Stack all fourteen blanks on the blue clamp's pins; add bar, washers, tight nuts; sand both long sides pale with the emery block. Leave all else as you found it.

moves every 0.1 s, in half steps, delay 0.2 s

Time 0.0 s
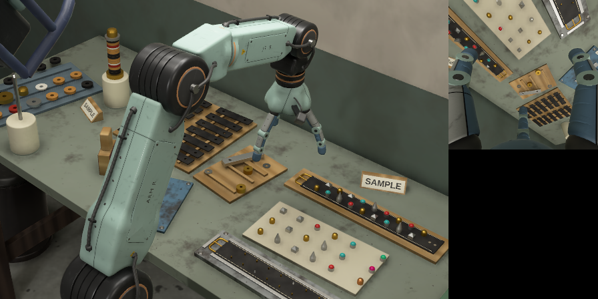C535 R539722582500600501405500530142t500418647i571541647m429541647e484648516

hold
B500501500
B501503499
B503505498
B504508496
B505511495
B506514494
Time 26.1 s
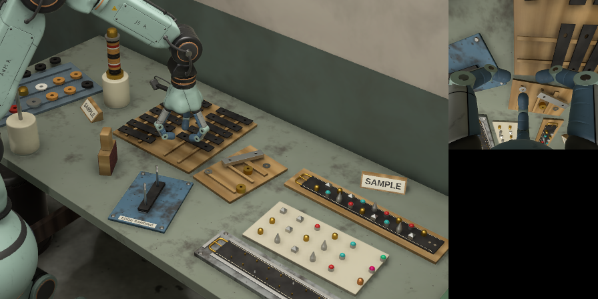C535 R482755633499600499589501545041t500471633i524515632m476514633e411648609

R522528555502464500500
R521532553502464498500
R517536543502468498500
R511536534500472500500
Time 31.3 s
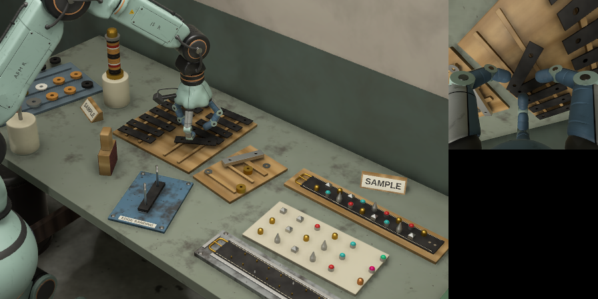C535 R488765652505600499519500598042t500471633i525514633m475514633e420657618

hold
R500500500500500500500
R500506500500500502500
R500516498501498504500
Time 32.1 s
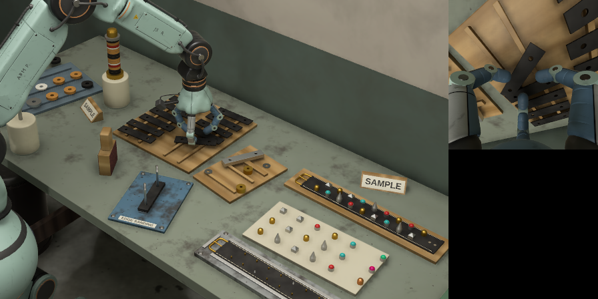C535 R489769652503600500515499599042t500471633i525514633m475514633e422659620

R498510500
hold
hold
Rt500506500i496498500m504498500
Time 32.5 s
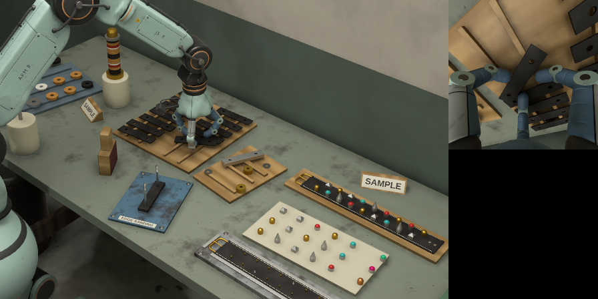C535 R489772652503600500515499599042t500471633i525514633m475514633e423660620

Ri491495500m509495500
Rt500505500i496497500m505498500
Rt500500499i495497500m502499500
Ri499498499m501499499
Rt500502498i496497497m504497497
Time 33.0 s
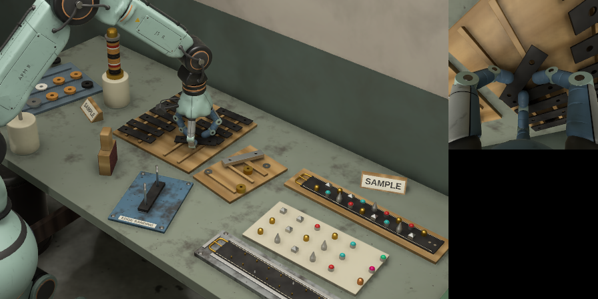C535 R489772652503600500515499599031t500475633i519512633m480512633e423660620

Rt500504498i496497496m505496496
Ri496497497m504497497
Rt500506498m503496499
Rt500505498i497496499m503497499
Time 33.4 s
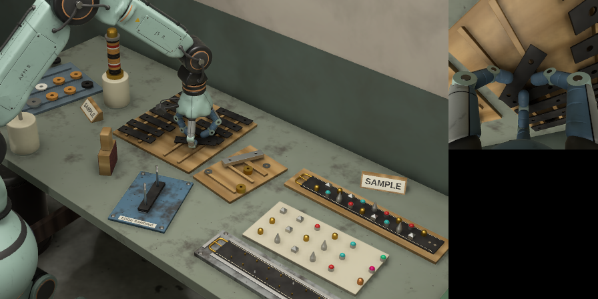C535 R489772652503600500515499599028t500475633i517511631m483511631e423660620

hold
hold
hold
R500492500
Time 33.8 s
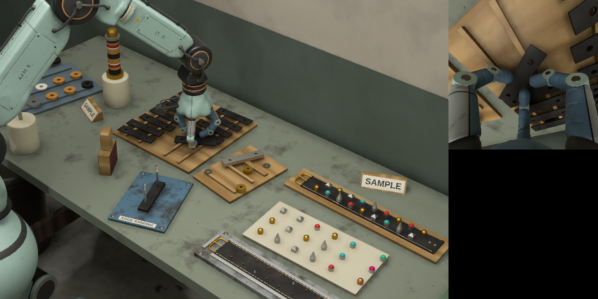C535 R489772652503600500515499599025t500475633i514511631m486511631e423660620

R500482498
R498458492500506502500
R495440487501512504500
R490440473499522504500
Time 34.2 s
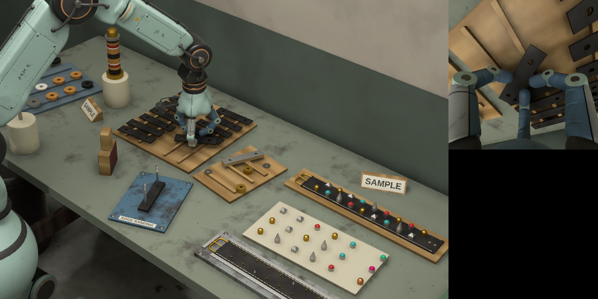C535 R489770652503600500515499599025t500474633i514511631m486511631e422659620

R486454462499532504500
R485472458500536502500
R485484456500538502500
R485490456498538502500
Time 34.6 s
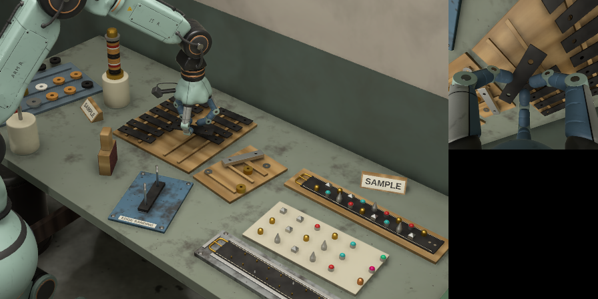C535 R487758647501600500530500595025t500474633i514511631m486511631e418654615

R484490454498538500500
R482490455500538500500
R483492457500536500500
R485492456498536500500
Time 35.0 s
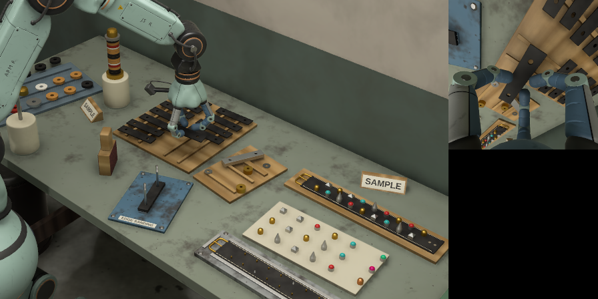C535 R483755637500600500556500583025t500474634i514511631m486511631e413650611

R485492456498538500500
R485492456500538500500
R483492457500536500500
R483494457498536500500
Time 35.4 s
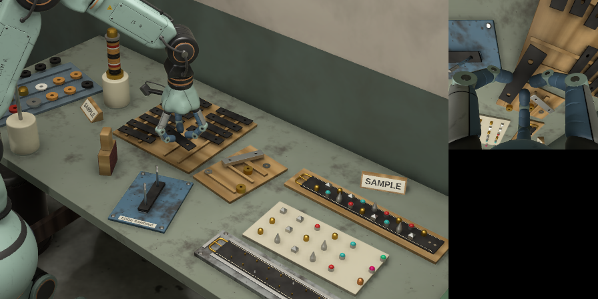C535 R480754627500600500577500564025t500474634i514511631m486511631e409646607

R485496456498538500500
R485498456500538500500
R482498455500538500500
R483498457498536500500
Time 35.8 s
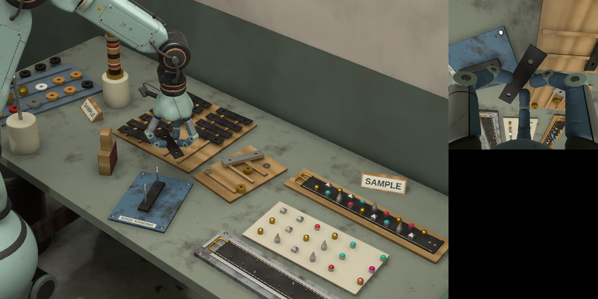C535 R476752618500600500592500540025t500474634i514511631m486511631e405644604

R485498456498536500500
R485498456500536500500
R484500454500538500500
R482502455498538500500
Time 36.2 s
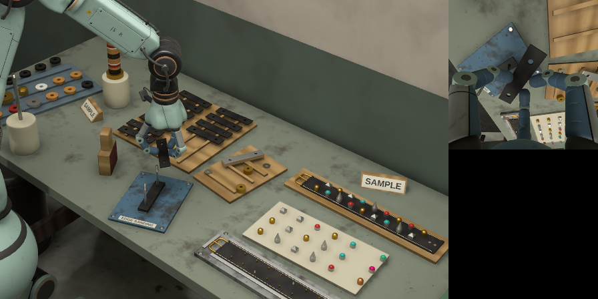C535 R473752608500600500599500513025t500474634i514511631m486511631e401642601

R483502457498536500500
R485502458500536500500
R486504462500534500500
R491502475498520500500
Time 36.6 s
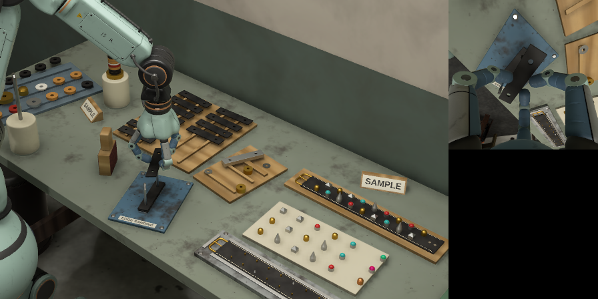C535 R469752598500600500599500485025t500474634i514511631m486511631e398640599

hold
R500500500
R500500500500500500500
R500500500
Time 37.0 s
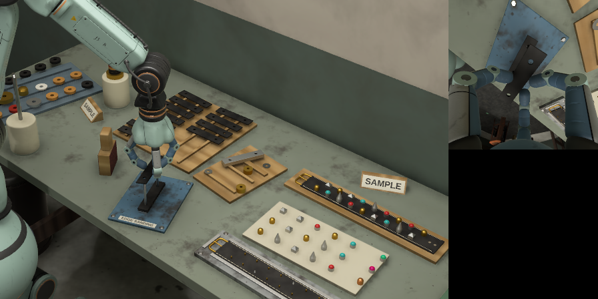C535 R467753593500600500595500469025t500474634i514511631m486511631e397640599

R500500500500500502500
R502506500504500507500
R502512500504500511500
R502514500504500511500
R502510500504500509500
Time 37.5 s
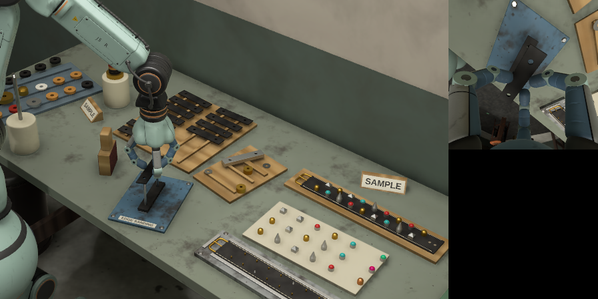C535 R467753593498600501595502469025t500474634i514511631m486511631e399640599

R500512500
R500516500500500502500
R500526500
R500538500
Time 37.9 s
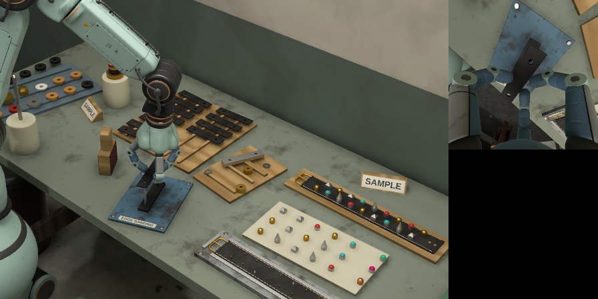C535 R467756593491600503595509469025t500474633i514511631m486511631e404642598

R500548500
R500554500i499497499
R504554499t500502501i502500500m498499500
R508552498t500498505i508504502m492503502
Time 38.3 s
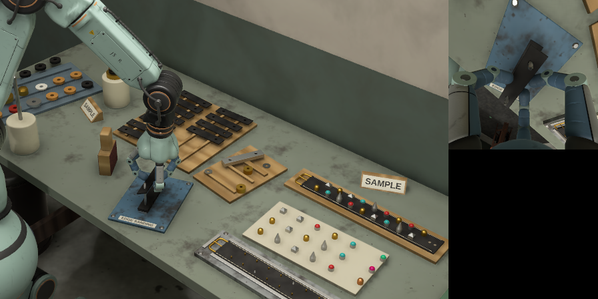C535 R467763593490599503595510469023t500475630i513509630m486510630e408644598

R502522500t500494502i511506502m489506502
Rt500494502m491505502
hold
hold
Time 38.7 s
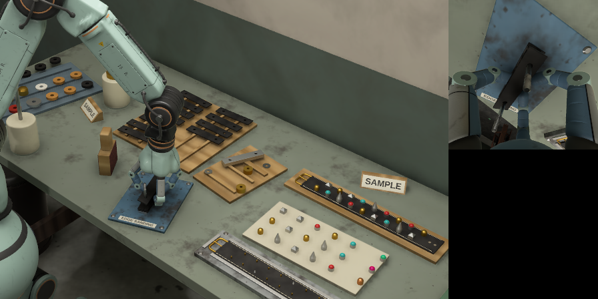C535 R467771593490599503595510469034t500474632i521512632m479512632e414647598

hold
R496498501t500496501i505503502m495503502
R494500501
hold
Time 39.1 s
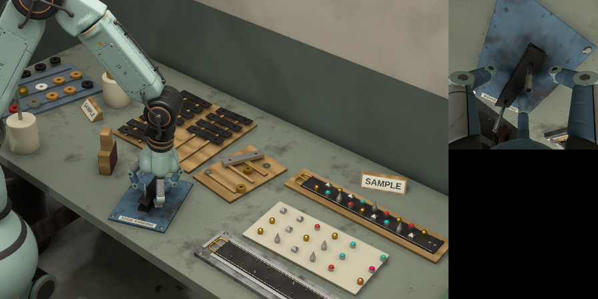C535 R467771593491600503595510469041t500471633i524514632m476514632e414647598

hold
hold
R500466500499500496500t500501499i499499499m502499499
R500432502496500491500t500504498i495497498m505497498
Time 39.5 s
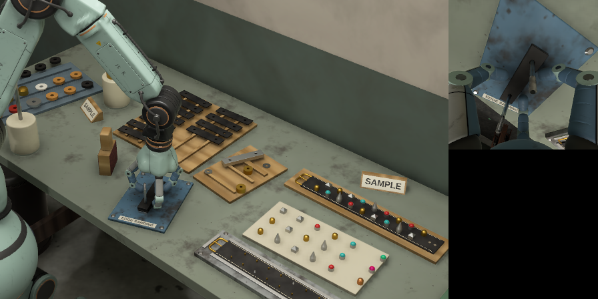C535 R467771593491600503595510469050t500467634i529517634m471517634e413646599

R499410504495498487500t500501500i499499500m501499500
R502408512496494489500t500502499i497498499m503498499
R516438536499482494500t500498501
R527478560500470498500t500501500i495497498m505497498
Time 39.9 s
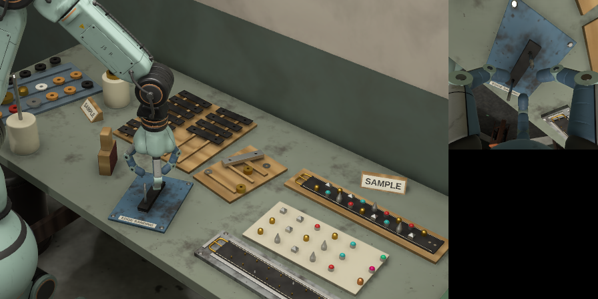C535 R467754594499600500596501471045t500470633i526515633m474515633e398640599

R533498573500464500500t500499500i499499499m501499499
R534502575500464500500t500502499i496498499m503498499
R534506575500462500500t500499500i501501500m499501500
R531508573502462500500t500501499i498499499m502499499
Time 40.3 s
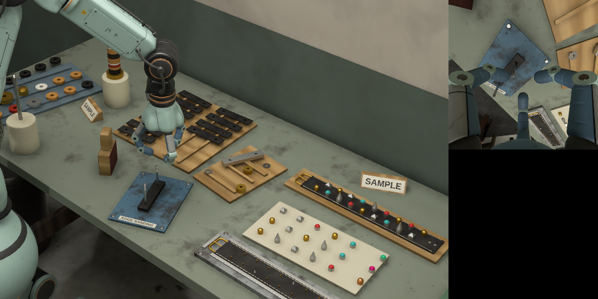C535 R473751609500600499600500495040t500469633i523513632m477513632e401642602

R531510573502464500500t500501500i503502501m498502501
R531512573502464500500t500502500
R533514573502462500500
R531514571502464500500
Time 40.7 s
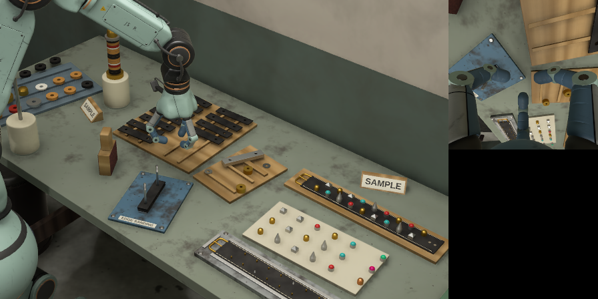C535 R479752623500600499598500520040t500470632i523513632m477513632e406645605

R531514571500464500500
R531516571500464500500
R531518571502462500500
R531522569502462500500
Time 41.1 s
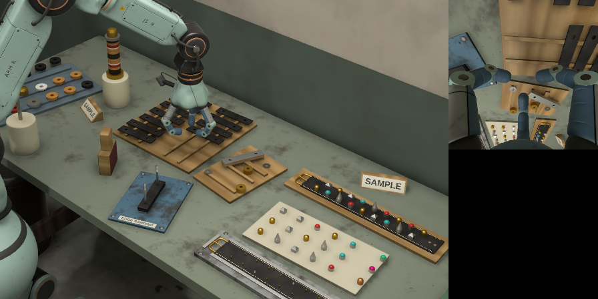C535 R486755638500600499589501546041t500471632i525514632m476514632e415651611

R527526564502464500500
R527532560502466500500
R523538550502466500500
R516538540502472500500
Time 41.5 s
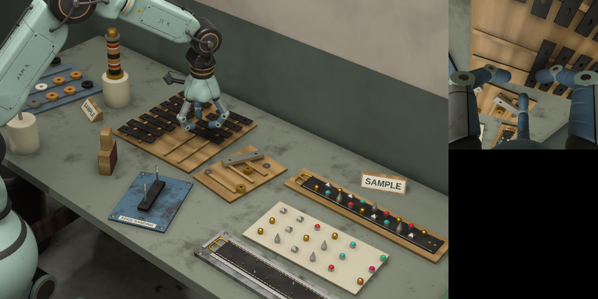C535 R493760653499600499573501569041t500471632i525515632m476514632e422659618

R508524521502484498500
hold
hold
hold
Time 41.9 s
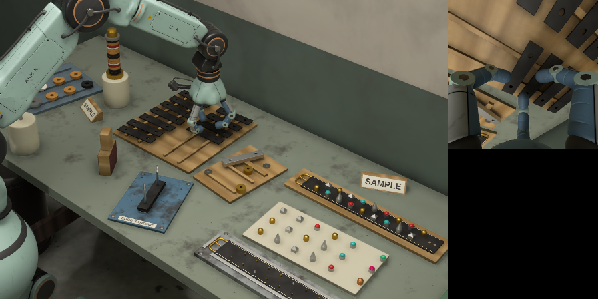C535 R496767660500600500560500580041t500471632i525515632m476514632e428666623

R502510500
R500520500
R500522500
R500518500
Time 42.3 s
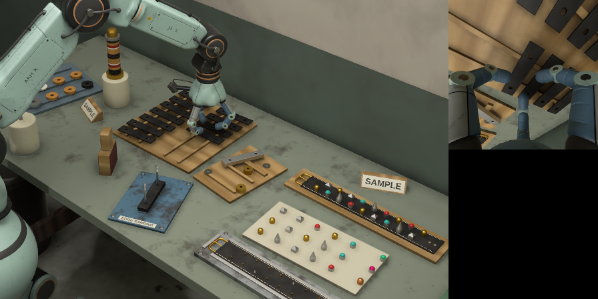C535 R496768660500600500560500580041t500471632i525515632m476514632e428666623

R500514500
R500510498
R494504493
R489502488t500506500i495497500m504497500
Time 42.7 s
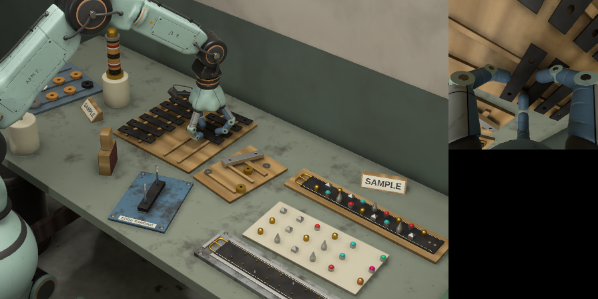C535 R496772660500600500560500580041t500471632i525515632m476514632e429667624

R494504493i491495500m508495500
R502506502i494496500m504497500
R503506504t500498500i496497500m499500500
Rt500499500i499498499m501498499
